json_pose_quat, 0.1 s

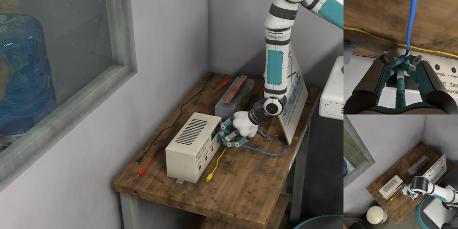R 489 179 57, 69 1 -72, 47 75 46, 3, tips 0 -11 146, 16 2 147, 5 6 144, -6 8 145, -8 -3 145. Base. Camera -12 1611 1069, 38 -77 -51, -91 -42 -5
{"arm": {"position": [0.489, 0.179, 0.057], "rotation": [0.347, 0.327, 0.868, 0.135], "gripper": 0.003, "thumb": [0.000, -0.011, 0.146], "index": [0.016, 0.002, 0.147], "middle": [0.005, 0.006, 0.144], "ring": [-0.006, 0.008, 0.145], "little": [-0.008, -0.003, 0.145]}, "base": [0.000, 0.000, 0.000]}

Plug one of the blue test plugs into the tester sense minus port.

{"arm": {"position": [0.490, 0.180, 0.058], "rotation": [0.351, 0.326, 0.867, 0.136], "gripper": 0.000, "thumb": [0.000, -0.001, 0.140], "index": [-0.003, 0.001, 0.137], "middle": [-0.002, -0.003, 0.137], "ring": [0.001, -0.001, 0.138], "little": [0.004, 0.002, 0.136]}}
